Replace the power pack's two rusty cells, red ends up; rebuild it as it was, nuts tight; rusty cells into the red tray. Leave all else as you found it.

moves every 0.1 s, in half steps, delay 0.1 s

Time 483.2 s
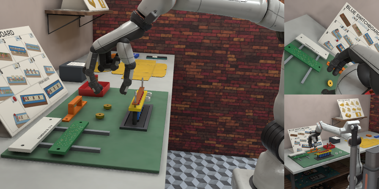C518 R477565441502600501401502515052t521530676i534603678m509603677r486557594l469555585e610518454

R428512422
R434520428497498503500
R441528438
R452548452
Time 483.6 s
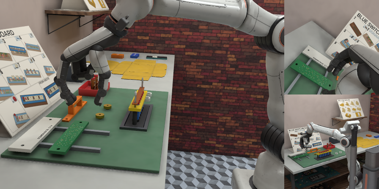C518 R460571424502600501401502514052t521530676i534603678m509603677r486557594l469555585e594523449

R469564469
R484562484
R496546496
R501522501
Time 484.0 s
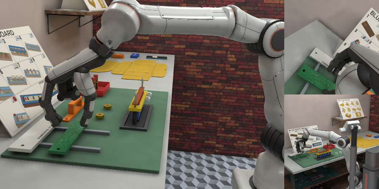C518 R457582420501600500401501514052t521530676i534603678m509603677r486557594l469555585e590524447

hold
R503498503
hold
R501500501
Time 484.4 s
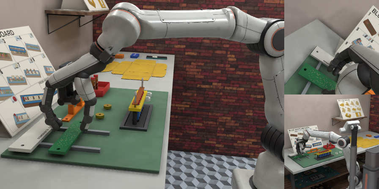C518 R457583420501600500401501514052t521530676i534603678m509603677r486557594l469555585e590524447

R503514503
R501528504
R501530504499500501500
R501522501
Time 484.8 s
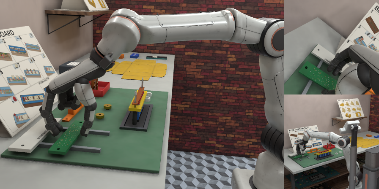C518 R457589421500600500401500514052t521530676i534603678m509603677r486557594l469555585e591524447

hold
R503502500
hold
hold
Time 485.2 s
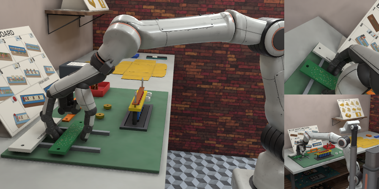C518 R457590421500600500401500514052t521530676i534603678m509603677r486557594l469555585e591524447

R503498503t500503500i500498500m500498501
Rt500505500i500496500m500496500
R501498501501500499500m500496500
Rt500504500i500496500m500495500
Rt500503500i500496500m500496500
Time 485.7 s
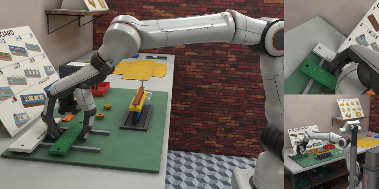C518 R457590421500600500401500514043t521534676i534599678m509599678r486557594l469555585e591524447

Rt500503500i500496500m500496500
Rt500502500i499500500m500499500r500500499l501500499
R503494503t500507499i499499500m499498499r500501497l501501497
R503480503t501511497i499497499m499496498r500500496l501501496
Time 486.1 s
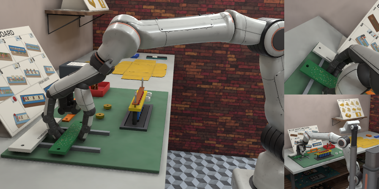C518 R457590421501600500401501514040t521535677i533597678m509597678r486557593l470555585e591524447

R507462507i500496499r500500496l501501496
R524444524t500511497i500493498m500493498r500500496l501501496
R542438543i500493499r500500496l501501497
R558442558t500511498r500501496l500501497
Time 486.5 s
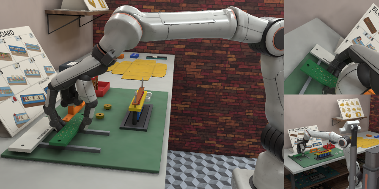C518 R460581424500600500401500514037t522538676i534597678m509596677r486557588l470557579e596522449

R569452569r500501496l500500497
R573456577r500501496l500501497
R572458575
R571460574i499495499r499501497l500501497
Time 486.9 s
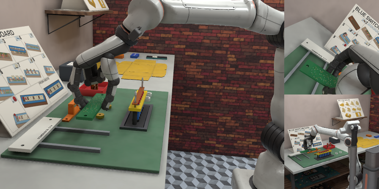C518 R475571439500600500401500514037t521537676i534596678m509596677r486558583l470558575e613518454

R571460574
R572458575r499502498l500501498
R572460575
R568470571
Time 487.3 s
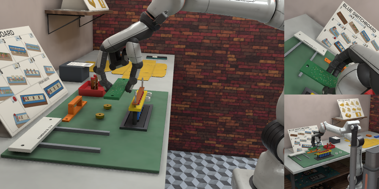C518 R490562455499600500401499514037t521537676i533596678m509596677r486560580l469559573e627518455

R562482565r500502499
R544504544
R523518526
R507518510
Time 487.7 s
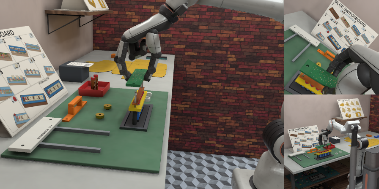C518 R502560466500600499401500514037t521537676i533596678m509596677r486561580l469559572e636519453

hold
hold
hold
R501500501497498500500
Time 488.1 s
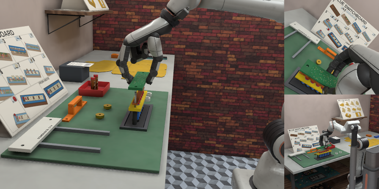C518 R502562467501600500401501514037t521537676i533596678m509596677r486561580l469559572e636519453

R500502503496498501500
R499512501
R500522500
R500534500
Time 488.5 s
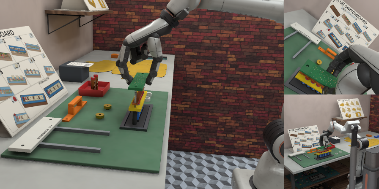C518 R502565467500600498401500513037t521537676i533596678m509596677r486561580l469559572e636519453

R501540501
R501536501
R501524501
R503512500
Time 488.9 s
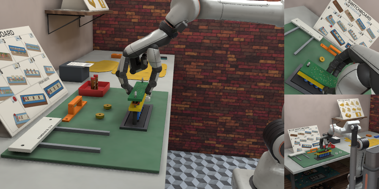C518 R502572467500600498401500513037t521537676i533596678m509596677r486561580l469559572e637519453

hold
R500500500
hold
Rt500509498i500496499m500496499
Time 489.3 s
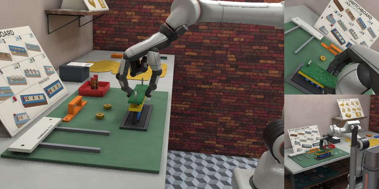C518 R502573467500600498401500513037t521537676i533596678m509596677r486561580l469559572e637519453

Rt500503500i500499500m500499500
Rt500499500i500501500m500501500
R501498501t500499500i500501500m500501500
Rt500498500i500502500m500502500
Rt500498500i500503500m500502500
